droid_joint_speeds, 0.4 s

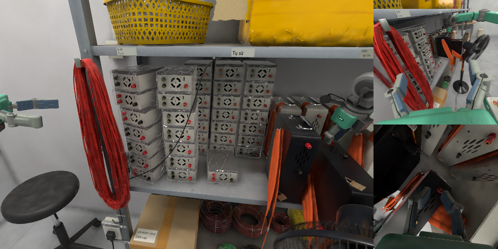R joints 128 74 57 90 85 76 12, 541 -624 215, 34 -17 -93, 2 -98 19, 26. L joints 141 28 14 90 56 -65 62, 576 182 370, 13 -98 -17, -99 -14 5, 116. Torso joints 230. Base. Camera 133 -23 517, 88 -21 -42, -23 -97 0

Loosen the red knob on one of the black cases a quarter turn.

[-0.16, -0.29, -0.01, -0.59, 0.47, 0.23, -0.38, 0.78, 0.00, 0.00, 0.00, 0.00, 0.00, 0.00, 0.00, 0.00, 0.000, 0.000, 0.000, 0.000]
